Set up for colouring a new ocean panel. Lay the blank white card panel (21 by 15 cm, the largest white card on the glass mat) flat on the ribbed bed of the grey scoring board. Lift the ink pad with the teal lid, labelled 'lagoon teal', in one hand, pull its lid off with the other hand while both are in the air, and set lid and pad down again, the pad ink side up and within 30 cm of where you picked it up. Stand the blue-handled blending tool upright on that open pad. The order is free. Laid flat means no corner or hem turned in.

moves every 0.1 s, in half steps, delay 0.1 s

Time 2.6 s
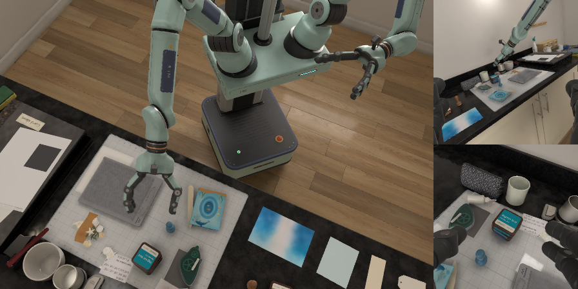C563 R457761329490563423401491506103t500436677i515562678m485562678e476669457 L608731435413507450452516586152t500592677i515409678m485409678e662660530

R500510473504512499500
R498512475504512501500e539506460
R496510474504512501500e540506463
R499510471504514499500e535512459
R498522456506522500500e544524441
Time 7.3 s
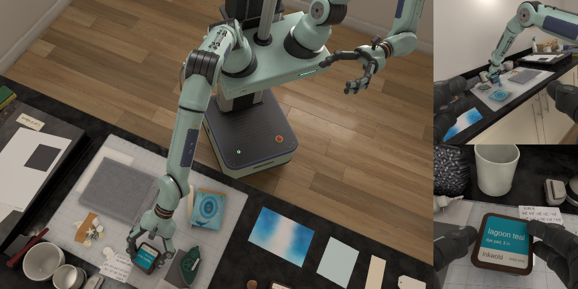C563 R450796299465571439409489540068t500451677i515536678m485548678e496700413 L608731435413507450452516586102t500565677i515441678m485441678e662660530

Ri500495500
Ri500495500
Ri500495500
Ri500495500
Ri500495500
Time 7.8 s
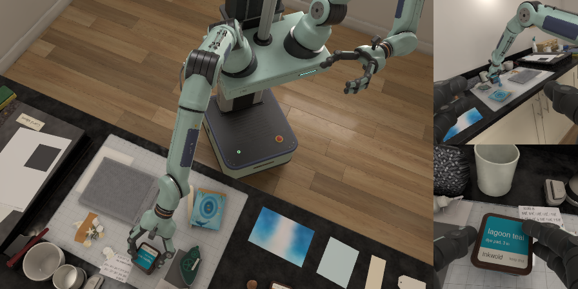C563 R450796299464571439409489540065t500451677i515530678m485548678e496700413 L608731435413507450452516586100t500562677i515440678m485440678e662660530

Ri500494500
Ri500494500
Ri500494500
Ri500493499
Ri500493499
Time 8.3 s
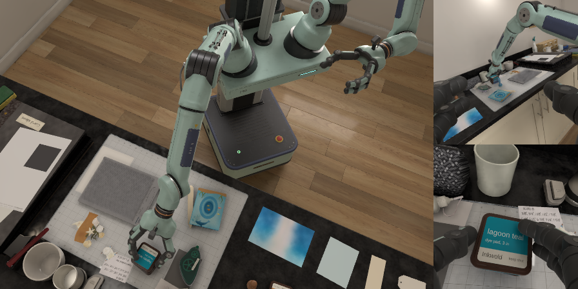C563 R450796299464571439409489540063t500451677i515525679m485548678e496699413 L608731435413507450452516586100t500562677i515440678m485440678e662660530

Ri500493499
Ri500494499
Ri500494500
Ri500494500
Ri500494499
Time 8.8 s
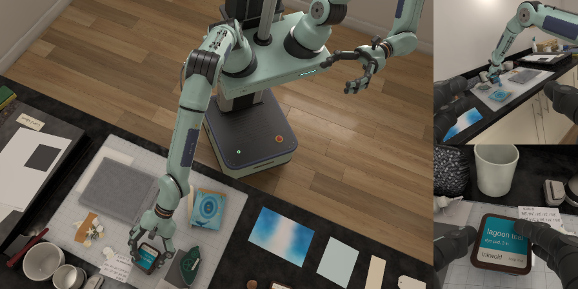C563 R450795299464571439409489540061t500450677i515519679m485548678e496699413 L608731435413507450452516586100t500562677i515440678m485440678e662660530

Ri500492499
hold
Ri500493499
Ri500492499
hold
Ri500492499
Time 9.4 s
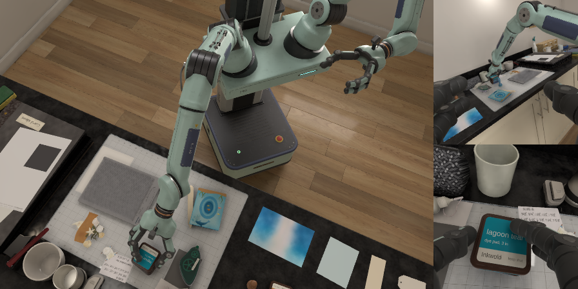C563 R450795299464571439409489541058t500450677i515514679m485548678e496699413 L608731435413507450452516586100t500562677i515440678m485440678e662660530

Rt500513498i500490495m500491499
Rt500527494i500481490m500480497
Rt500539489i500474485m500471494
Rt500534490i500481490m500469494
Rt500533490i500488495m500461492 L497502495
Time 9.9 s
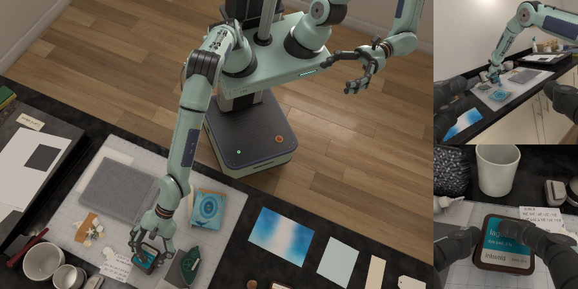C563 R451796298464571439409489540041t500458675i515495670m485549678e496699413 L608731435413507450452516586100t500562677i515440678m485440678e662660530

R498502500t500529491m500457490 L489510485502502500500
R500496500i500498500m500456490 L479522468503502503500
R502486500 L467536449505502505500
R507468504 L458546436507504506500
R514450510498498500500e502464523 L452550428509504506500
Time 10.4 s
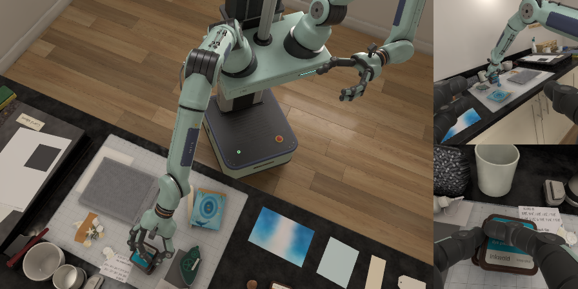C563 R450795299464571439409489540033t500462675i515484665m485552678e496699414 L604735429413506452453513587100t500562677i515440678m485440678e664663520

R530442522499492498500e502450535 L450552426509504506500
R549452537501486496500e497442547 L450552426509504506500
R566466549501480494500e493438554 L450552426509504504500
R578478559500474492500e491440560 L448552425509504504500
R583482564500472490500e485444562 L451554424509502506500
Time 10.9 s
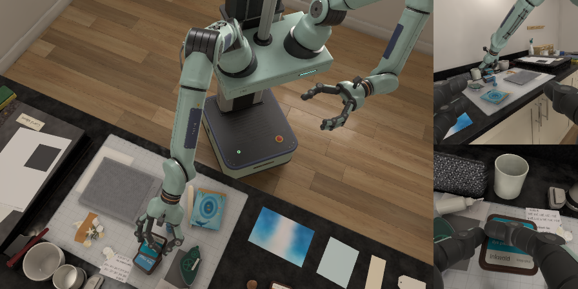C563 R461783306472571436406492532033t500462675i515484665m485552678e496685424 L591749409410505457458503591100t500562677i515440678m485440678e666674491

R586484567500472490500e476450564 L451554424509502506500
R589484565500470490500 L450552426507502506500
R589486565500470490500 L450552426507502506500
R584486562500472492500 L452550428509504504500
R575488556500474492500 L458544436507502504500
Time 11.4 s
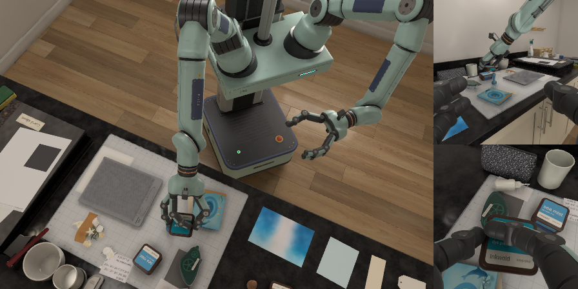C563 R484778323496572431400500506033t500462675i515484665m485552678e491673441 L577763389408502462462494592100t500562677i515440678m485440678e661691466

R568492550500476492500 L464538444505502503500
R557492545500480492500 L468534453505502503500
R552494538501482494500 L473528460505500503500
R547494534501484494500 L476524465503500503500
R547496534500486494500 L473520467503500503500
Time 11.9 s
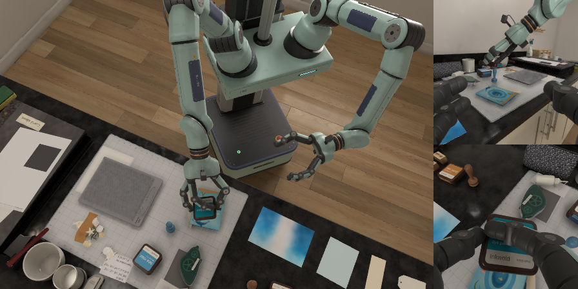C563 R501775335513572431401506487033t500462675i515484665m485552678e481669451 L567773375406501465465487593100t500562677i515440678m485440678e654705453

R544494531499486496500 L472518470
R546496532499486496500 L475510477502500500500
R542496531501486496500 L475506484
R542494531501486494500 L471506485
R546494532500484494500 L471506483
